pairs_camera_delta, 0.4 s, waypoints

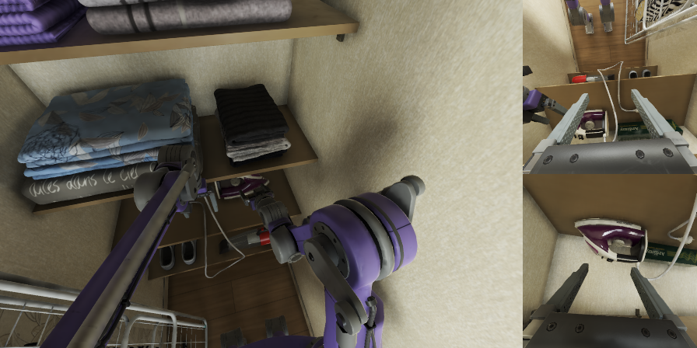R -38 63 845, -31 -25 92, -93 29 -24, 80. L -192 118 669, 0 64 77, -97 19 -15, 80. Camera 1565, 0 -64 -77

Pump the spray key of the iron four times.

done
